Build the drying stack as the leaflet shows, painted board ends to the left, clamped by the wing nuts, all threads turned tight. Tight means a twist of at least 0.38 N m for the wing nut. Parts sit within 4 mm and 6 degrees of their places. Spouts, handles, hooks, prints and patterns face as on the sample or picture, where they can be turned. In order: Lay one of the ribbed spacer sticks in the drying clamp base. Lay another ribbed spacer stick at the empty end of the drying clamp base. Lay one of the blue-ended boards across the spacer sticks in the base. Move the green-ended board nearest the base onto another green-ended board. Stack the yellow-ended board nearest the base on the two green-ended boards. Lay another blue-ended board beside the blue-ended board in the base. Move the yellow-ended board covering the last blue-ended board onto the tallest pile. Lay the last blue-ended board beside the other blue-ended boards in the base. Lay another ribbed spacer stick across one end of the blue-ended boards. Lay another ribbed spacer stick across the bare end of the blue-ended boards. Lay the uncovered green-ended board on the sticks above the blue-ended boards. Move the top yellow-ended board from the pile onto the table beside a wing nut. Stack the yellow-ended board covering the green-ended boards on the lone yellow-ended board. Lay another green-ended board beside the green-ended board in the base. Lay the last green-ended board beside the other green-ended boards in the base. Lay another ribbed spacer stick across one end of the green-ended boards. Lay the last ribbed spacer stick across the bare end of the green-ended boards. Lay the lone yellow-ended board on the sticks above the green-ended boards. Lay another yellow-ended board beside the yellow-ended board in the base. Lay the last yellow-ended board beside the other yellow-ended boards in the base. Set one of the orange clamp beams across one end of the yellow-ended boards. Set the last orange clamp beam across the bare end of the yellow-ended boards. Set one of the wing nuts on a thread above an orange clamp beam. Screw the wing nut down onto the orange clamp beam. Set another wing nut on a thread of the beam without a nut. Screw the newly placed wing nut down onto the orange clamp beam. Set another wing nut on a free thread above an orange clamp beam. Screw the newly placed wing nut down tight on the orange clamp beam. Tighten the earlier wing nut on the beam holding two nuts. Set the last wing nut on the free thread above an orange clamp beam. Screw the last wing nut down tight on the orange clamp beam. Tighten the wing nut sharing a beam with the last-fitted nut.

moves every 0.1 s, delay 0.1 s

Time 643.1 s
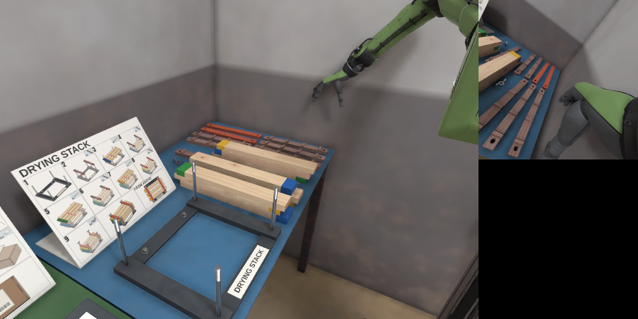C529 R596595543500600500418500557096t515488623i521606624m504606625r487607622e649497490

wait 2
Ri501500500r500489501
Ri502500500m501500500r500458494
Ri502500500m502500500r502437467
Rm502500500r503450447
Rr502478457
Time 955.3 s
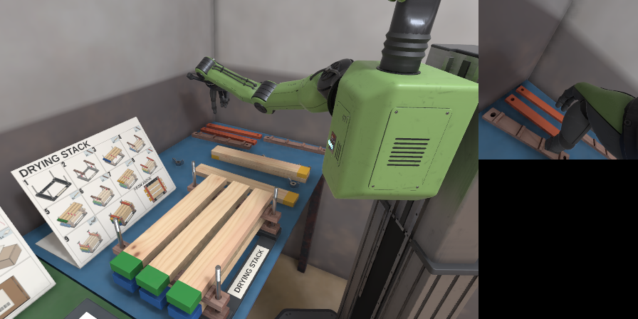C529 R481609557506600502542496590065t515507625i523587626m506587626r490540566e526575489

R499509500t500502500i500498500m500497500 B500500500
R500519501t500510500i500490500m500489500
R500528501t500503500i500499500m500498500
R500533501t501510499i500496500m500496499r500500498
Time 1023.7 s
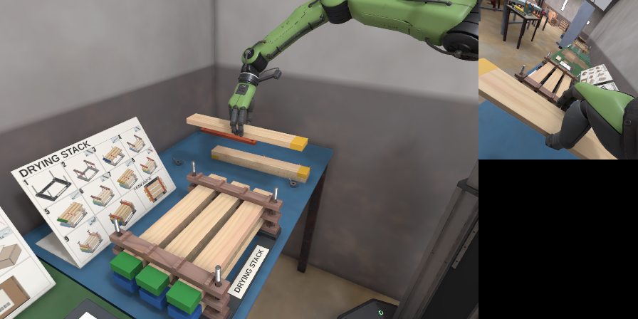C529 R505593463501600498455499411052t516512625i524579625m507579625r490543556e570502478

hold
hold
R499493498498502500500
R497490497495506499500
R495493496494511499500
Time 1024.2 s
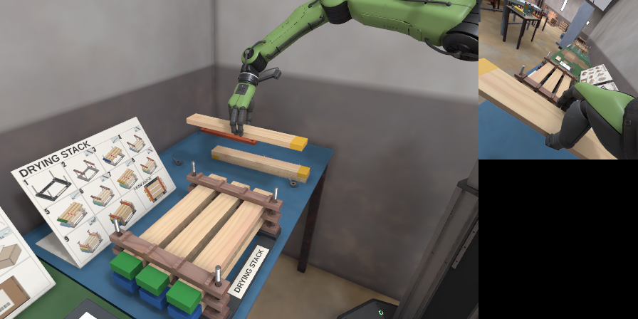C529 R505592462501600497454498411052t516512625i524579625m507579625r490543556e570502478

R495499494494515500500
R494503493494517500500
R494506493495518501500
R494509492495518502500
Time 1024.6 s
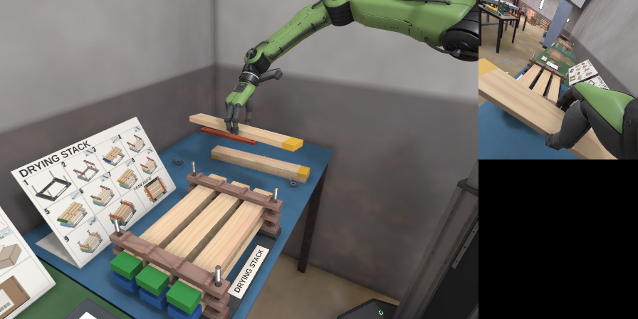C529 R502592460500599488437491423052t516512625i524579625m507579625r490543556e573504482

R495510491495518503500
R496511491496518503500
R497511491496518503500
R499511491496518504500
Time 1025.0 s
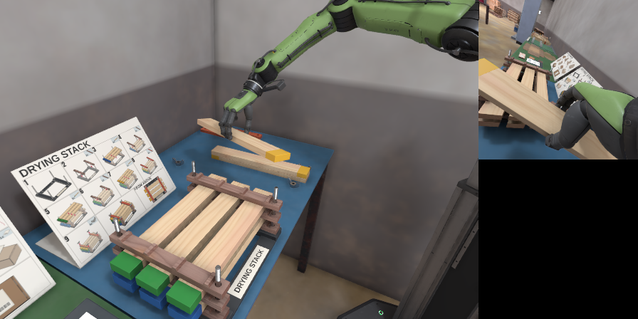C529 R500595457494598482421485441052t516512625i524579625m507579625r490543556e578509486

R500510491497518505500
R502510491498518505500
R504509491499518505500
R506507491500518504500
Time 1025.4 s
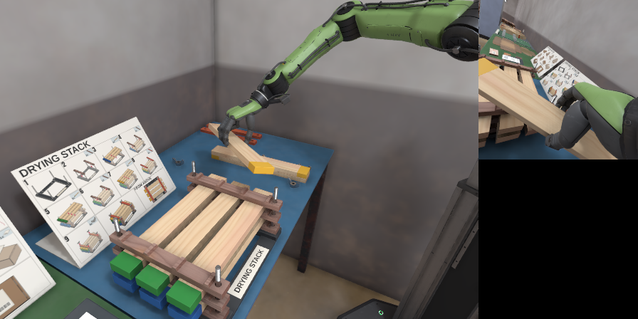C529 R499601452482596481408476468052t516512625i524579625m507579625r490543556e584516490

R508505491500517504500
R510504492501516504500
R513502493501516503500
R515500493502516502500e513522502
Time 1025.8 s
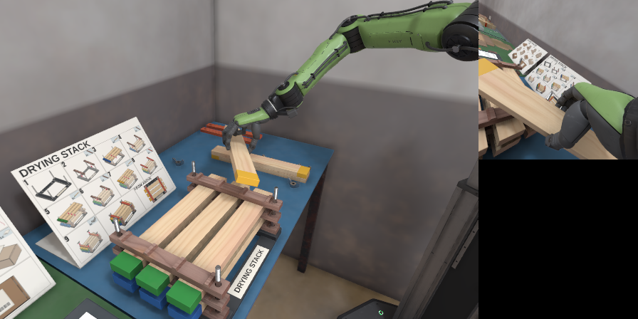C529 R501604449473595486405471490052t516512625i524579625m507579625r490543556e591525492

R516499493502515502500e512525500
R518498492502515501500e512525499
R521496493503515500500
R523494493503514499500
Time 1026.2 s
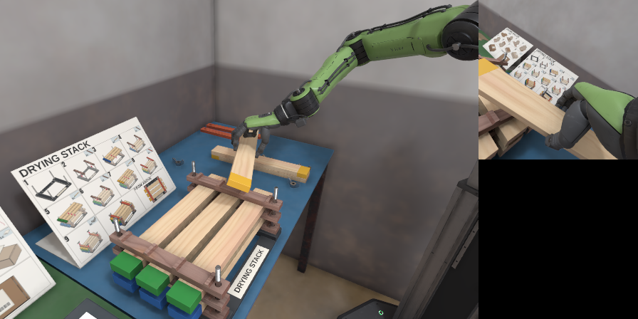C529 R509604446468595497406468514052t516512625i524579625m507579625r490543556e597536492

R525493493502514498500
R527492492502514497500
R529491492502514496500
R530490491501513495500
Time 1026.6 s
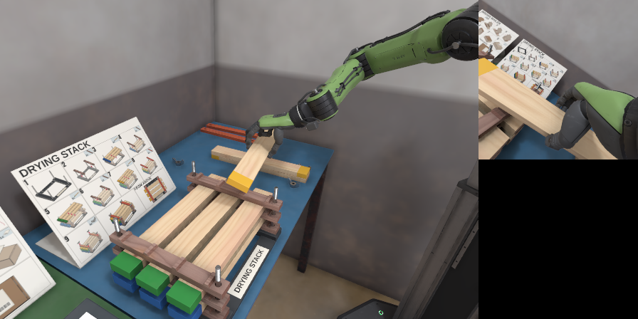C529 R519601443470595507411470533052t516512625i524579625m507579625r490543556e602547489

R531489490500513495500
R532488489499513494500
R533488489498513493500
R529489489497511494500
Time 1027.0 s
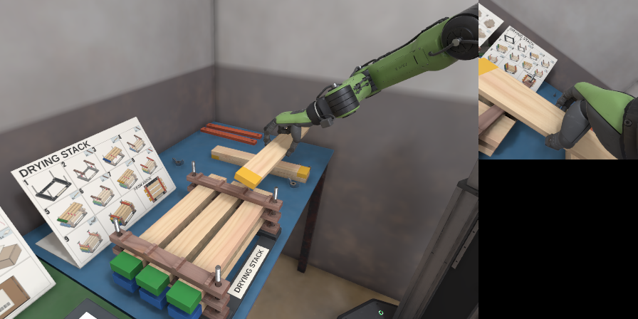C529 R533596439479597512417476550052t516512625i524579625m507579625r490543556e605560483

R523490491497508495500
R513494495498505497500
hold
hold
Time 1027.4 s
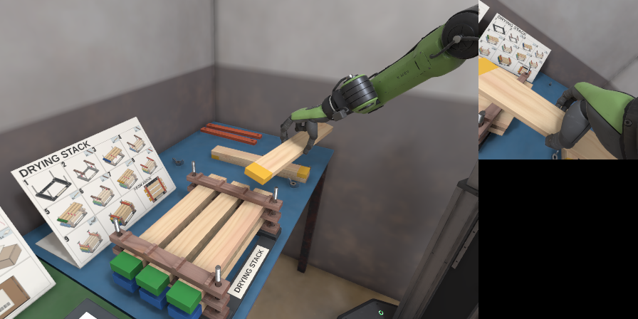C529 R542592435487599510422483561052t516512625i524579625m507579625r490543556e606569476

hold
B501500500
B510500502
B525500505
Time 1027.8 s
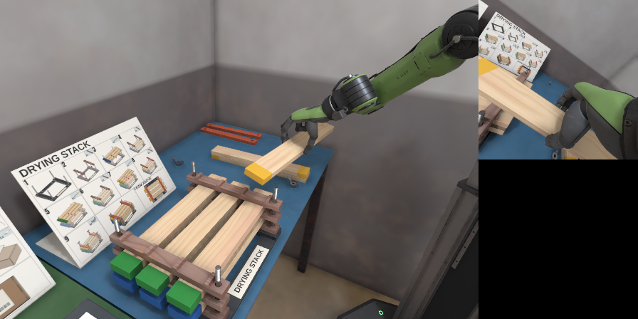C529 R543593435487599510423484561052t516512625i524579625m507579625r490543556e606569476

B539500506
Rt501529494m499487497 B545500506
B541500506
B528500504
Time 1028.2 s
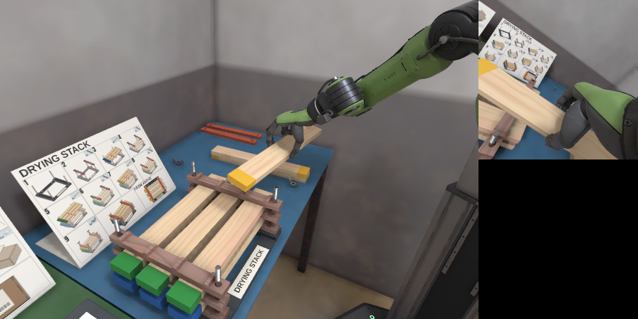C529 R529593426487599510421484560052t516512625i524579625m507579625r490543556e591569468

R505497502500500500500 B512500504
B508500514
B516500532
R498500497 B528501549
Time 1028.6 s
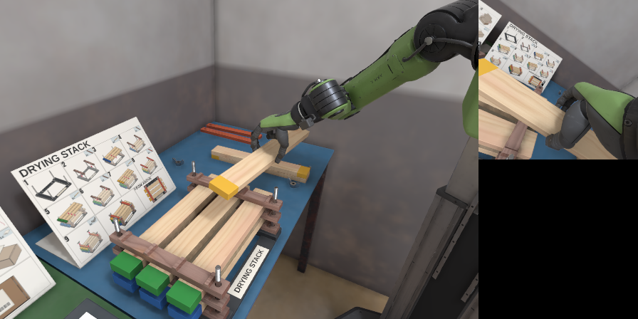C529 R521593422488599510421484559052t516512625i524579625m506579625r490543556e582570463

B535502558
B536502559
B532501551
B523501537
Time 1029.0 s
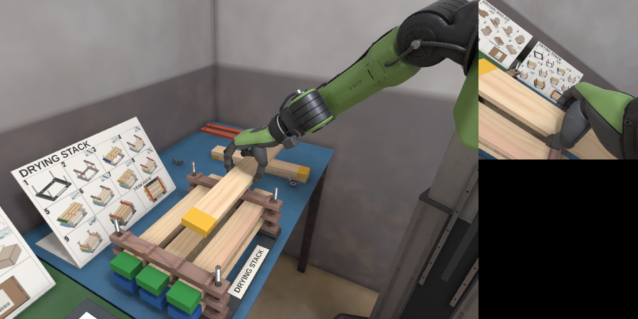C529 R504593396486599508413484546052t515512625i524579625m506579625r490543556e557570445

B512500519
hold
R502499503
hold
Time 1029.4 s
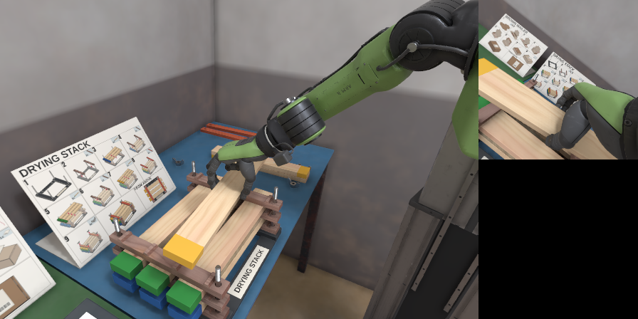C529 R496593380486599507409484538052t515512625i524579625m506579625r490543556e546570436

hold
hold
hold
hold
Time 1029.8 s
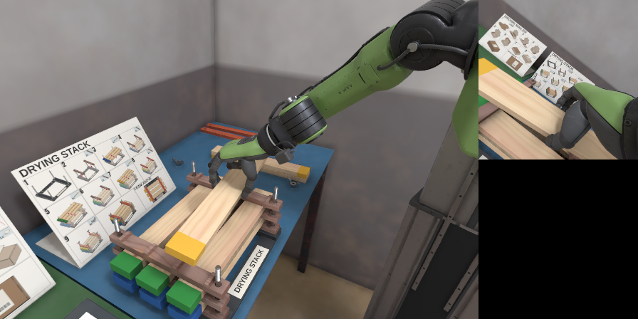C529 R497593381485599507409484538052t515512625i524579625m506579625r490543556e547570437

hold
R500513499498503497500
R499529497496506494500
R500540497495506493500
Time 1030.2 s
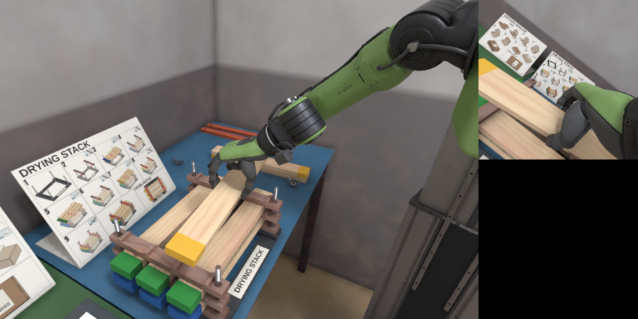C529 R497595380487599506409486540052t515512625i524579625m506579625r490543556e548571436

R501543498495505493500
R501535500497503495500
R501523500498501497500
R501516500499500498500
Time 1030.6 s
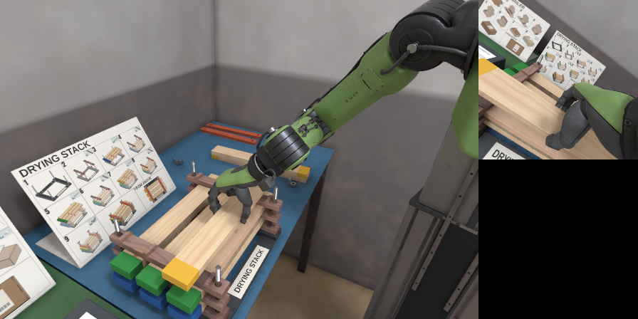C529 R497612380497600500412497547052t515512625i524579625m506579625r490543556e555577433

R501514499499500498500
R500508499
hold
hold
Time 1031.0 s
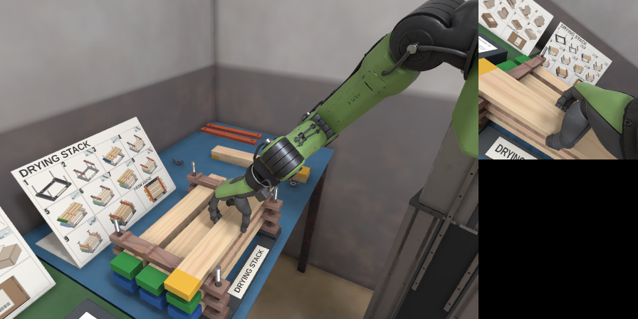C529 R497618379500600498412501547052t515512625i524579625m506579625r490543556e557578432

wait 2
R501500500t501515498i499492499m500493499
Rt501500500i500499500m500499500
Rt500499500i500502500m500501500
Rt500498500i500503500m500503500
Rt500497500i500504500m500504500
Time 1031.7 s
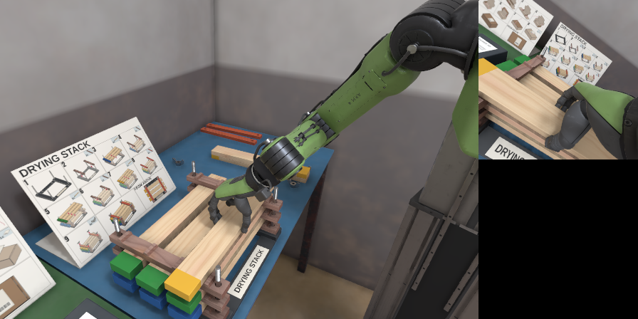C529 R497618380500600498412500547056t516509625i524581625m507580625r490543556e557578432

Rt500493500i500507500m500508500r500499502
Rt500495500r500499505
Rt500498500m500504500r500499505
Rr500499505
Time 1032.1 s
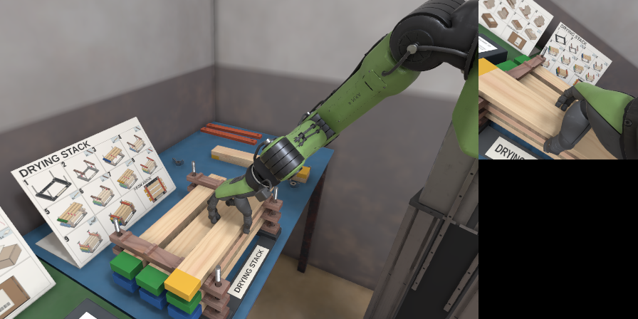C529 R497618380500600498412500547069t515504625i524587625m507588626r490542559e558578432

Rr500499505
Rr500499504
Rr500499503
hold
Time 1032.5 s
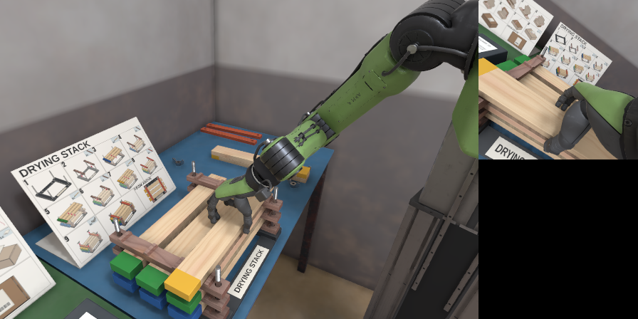C529 R497618380500600498412500547068t515505625i524588625m507588625r490541565e558578432

hold
R500489500501500501500
R500479500502499503500
R496477501503497504500
R491480503504494504500
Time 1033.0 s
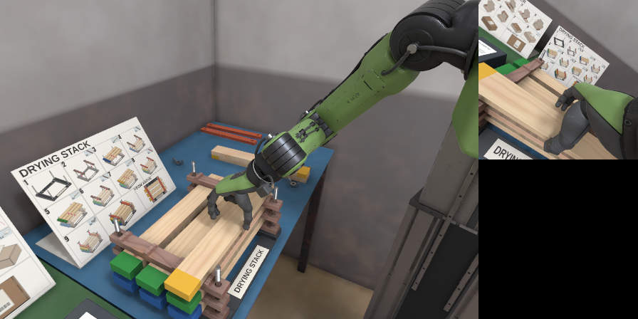C529 R497613380498600500411498546068t515505625i524588625m507588625r490540566e556577433

R484484506506492505500
R477488510507491506500
R466495516509490507500
R457500520509488508500
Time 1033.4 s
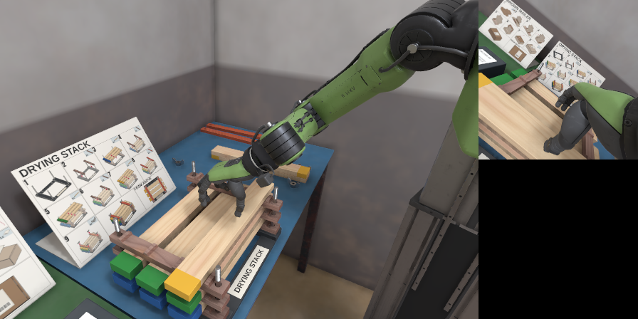C529 R490606383490599508408488536068t515505625i524588625m507588625r490540566e550571437

R453506523508487508500
R453509525507487506500
R455511528506488505500
R458512530505489504500
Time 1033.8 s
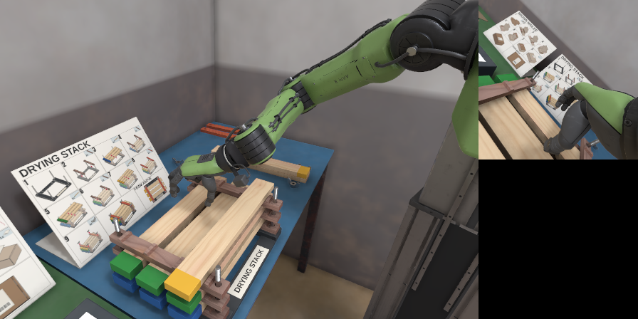C529 R470608393477596517405475516068t515505625i524588625m507588625r490540566e542557445

R461513533504489503500
R464513534503490502500
R469512536502490501500
R473511537502490500500
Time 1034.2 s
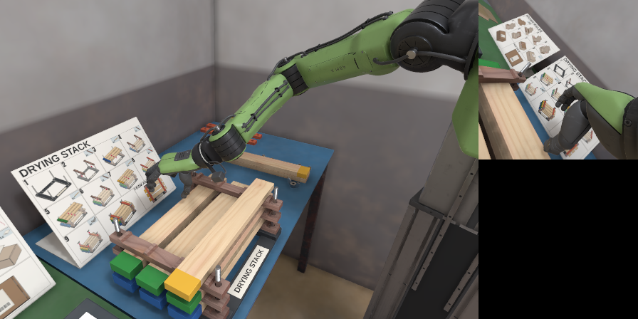C529 R455613405471594520404470501068t515505625i524588625m507588625r490540566e538546448

R478511538501491499500
R483511539501491498500
R488510541501491497500
R493509542500491497500
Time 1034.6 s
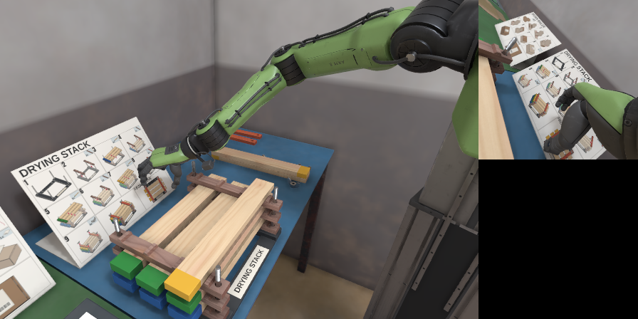C529 R444619424470594517405472485068t515505625i524588625m507588625r490540566e536540450

R499509542499491496500
R504508542499491496500
R510507543499491495500
R517506543499491494500
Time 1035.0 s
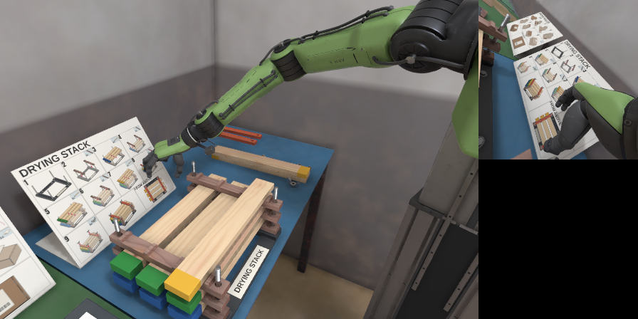C529 R443623442473595513407477472068t515505625i524588625m507588625r490540566e536537451

R523504542499491493500
R528503541498491493500
R534503540498491493500
R539502538498491493500
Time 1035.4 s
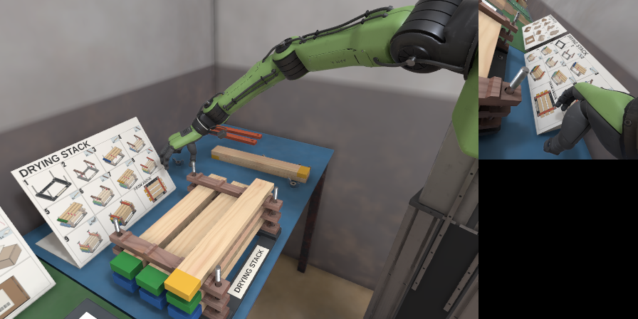C529 R453625460481598507410485460068t515505625i524588625m507588625r490540566e538537452

R543501535498491492500
R546499532497492492500
R548498529497492493500
R549497527497492493500
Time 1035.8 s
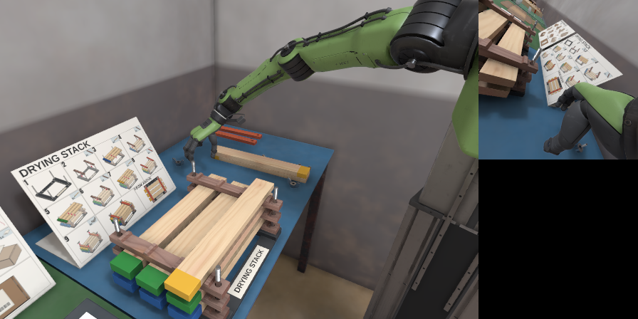C529 R472626476491600502415493449068t515505625i524588625m507588625r490540566e542538455

R550496524497492493500
R552495521497492493500
R553494519497492493500
R553493517496493494500
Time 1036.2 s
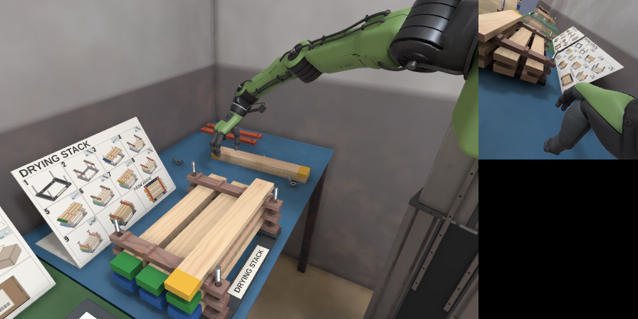C529 R494624486501600496421498439068t515505625i524588625m507588625r490540566e548539457

R552492515496493495500
R553492513496493495500
R554491511496493495500
R553490509496493495500
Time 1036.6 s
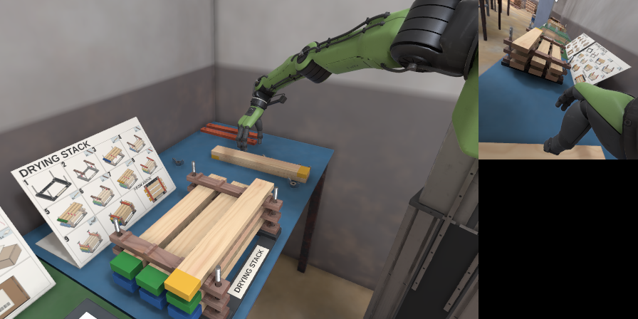C529 R517621492509599491428500431068t515505625i524588625m507588625r490540566e556540460

R547491507496494496500
R537493504497495498500
R521496501498497499500
R507498500
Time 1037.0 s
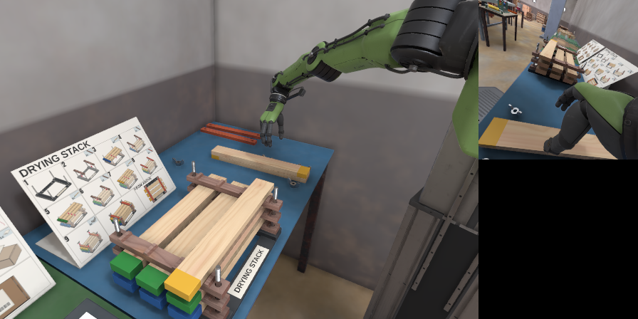C529 R538618495515598487435500424068t515505625i524588625m507588625r490540566e563540462

hold
hold
hold
R500500499
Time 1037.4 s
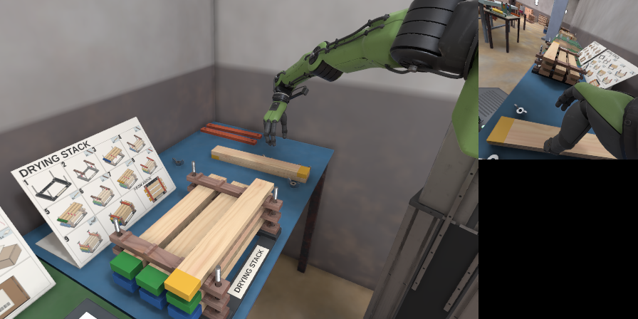C529 R539617495515598486435499424068t515505625i524588625m507588625r490540566e564540463

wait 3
B499500503
B496500512
B492500526
B489500541
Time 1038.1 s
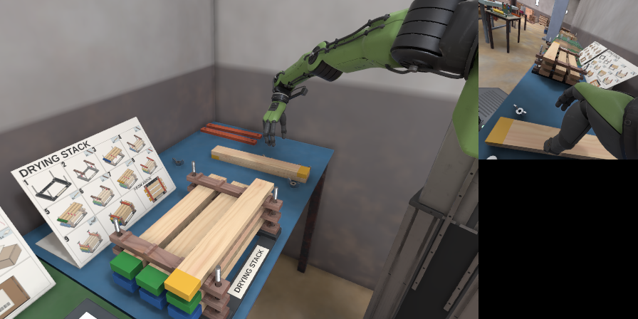C529 R538617495516598486436499423068t515505625i524588625m507588625r490540566e563540462

R499500499 B486499552
B482499561
R499500499500499500500 B480499567
B479499571
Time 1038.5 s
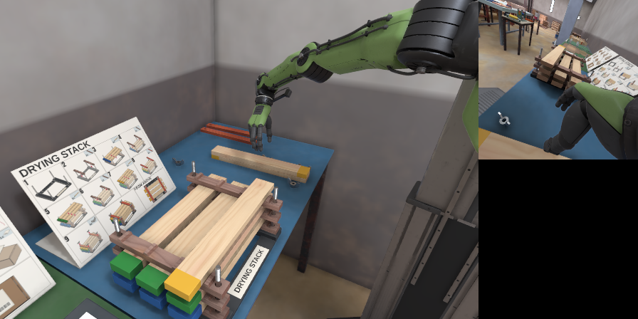C529 R523617484517598489449499414068t515505625i524588625m507588625r490540566e553540456

B479499574
B479499574
B481499570
B482499563
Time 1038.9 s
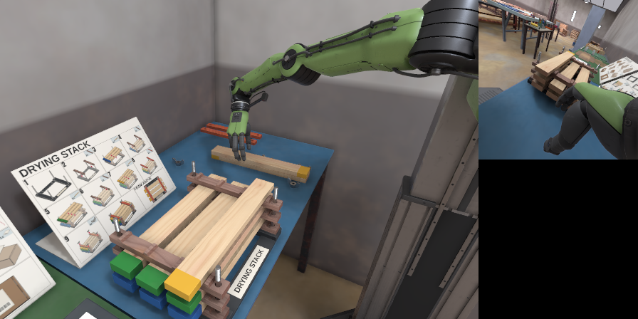C529 R507617469519598493467499406068t515505625i524588625m507588625r490540566e541540446

B485499554
B488499543
B492499530
R501499500 B495500516
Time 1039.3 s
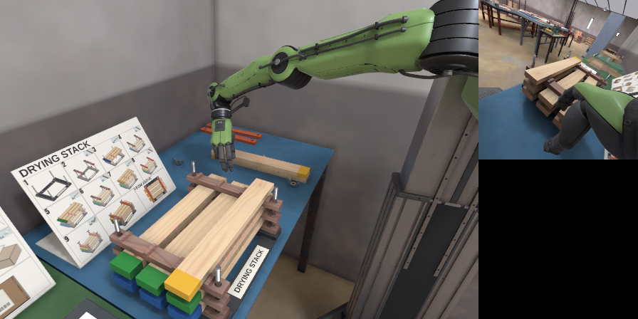C529 R495617450520598496486499401068t515505625i524588625m507588625r490540566e533540435

R501499501500501500500 B495500500
B488500482
B475500463
R502500505 B464501446
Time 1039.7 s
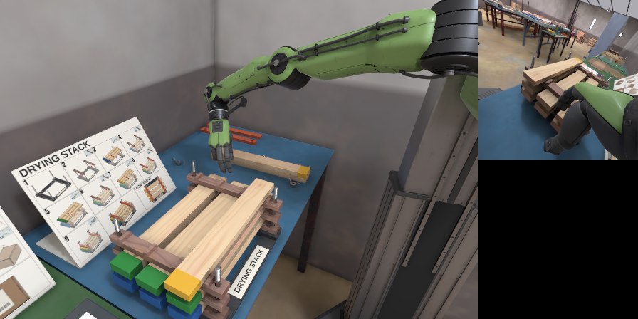C529 R495617451521598497486500401068t515505625i524588625m507588625r490540566e533540438

B459502437
B460502438
B466502450
B478501466
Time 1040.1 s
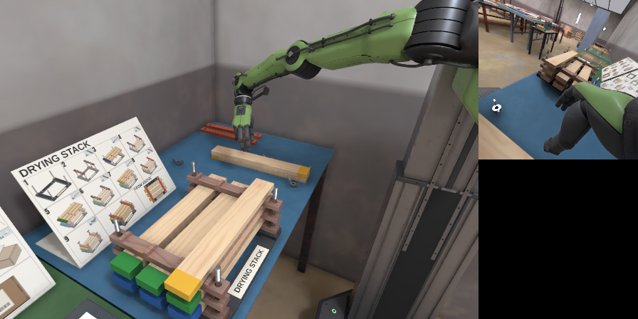C529 R514618491520598493470499405068t515505625i524588625m507588625r490540566e550540469

B491500485
R497500495
hold
hold
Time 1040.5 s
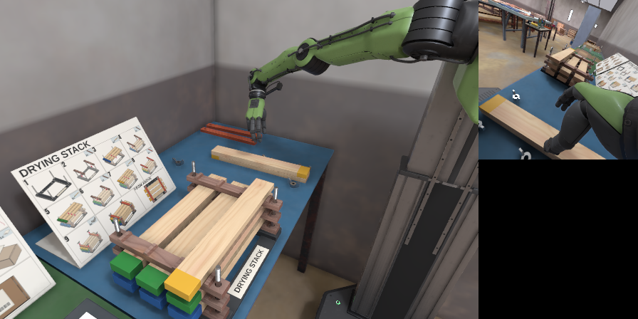C529 R523617503519598492464499407068t515505625i524588625m507588625r490540566e557540480

hold
hold
hold
hold
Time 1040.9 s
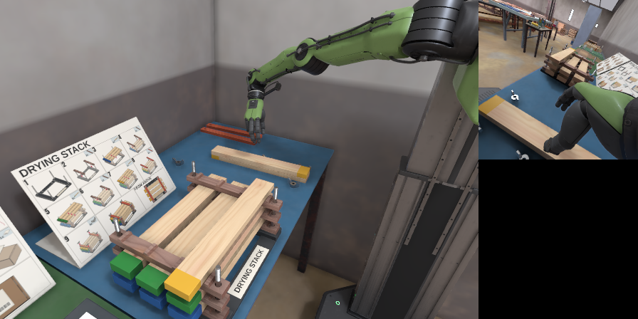C529 R523617502519598492464499407068t515505625i524588625m507588625r490540566e557540480

R500515499502501503500
R502531499505501506500
R503540499508502506500
R502542499509503506500
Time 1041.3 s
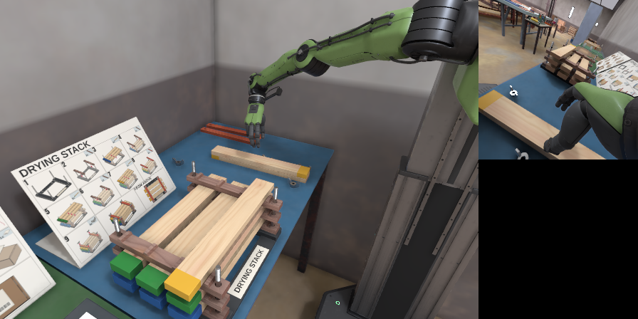C529 R522624502515599495463501407068t515505625i524588625m507588625r490540566e558541480

R501534499508503506500
R501524499506502505500
R501518499505502504500
R500515499504502503500
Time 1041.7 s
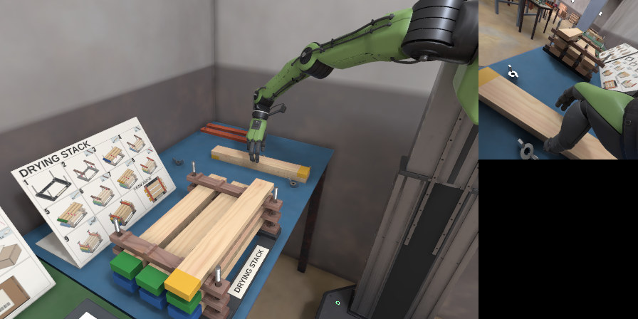C529 R523638502507600506459509409068t515505625i524588625m507588625r490540566e562543481

R500509500
hold
R500500500
hold
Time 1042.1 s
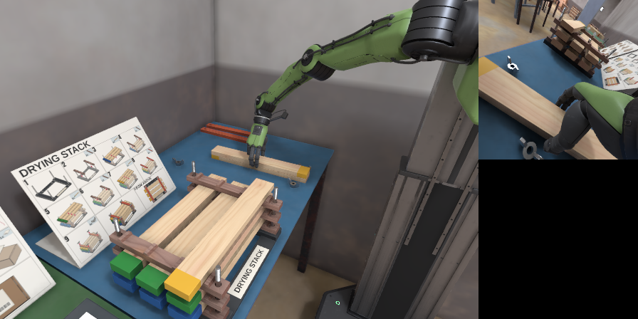C529 R523643502505599510457511410068t515505625i524588625m507588625r490540566e563544481

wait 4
Rt500504500i500495500m500495500
hold
Rt499504500i500495500m500495500
Rt499504500i500495500m500495500
Ri500495500m500495500
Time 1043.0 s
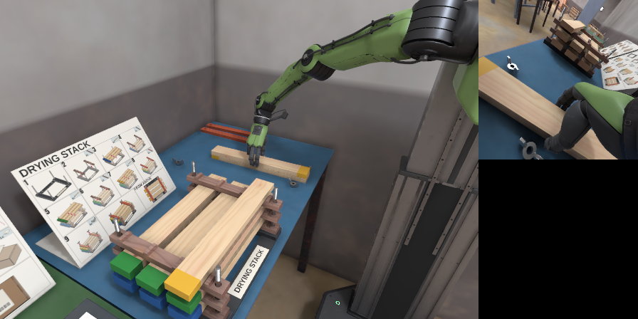C529 R523643502505599510457511410060t515508625i524583625m507584626r490540566e563544481

Rt500504500i500501500m500495500
Ri499498500m500498500
Rt501515498i499493499m500494498r500500498
Rt502525496i499487498m499489497r500500497
Rt502528495i499487498m499487496
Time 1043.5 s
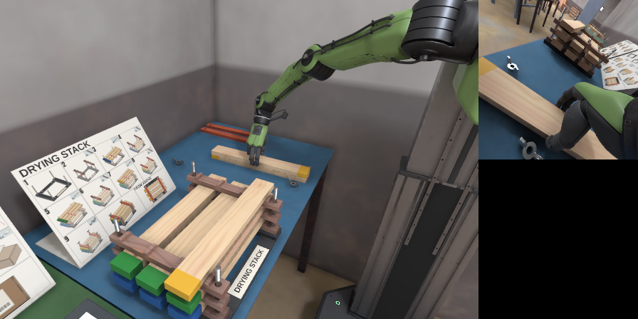C529 R523643502505599510457511410055t515511625i524580625m507580626r490540565e563544481

Rt502529495i499485498m499485496r500500497
Rr500500497
Ri499485498
Rr500500497
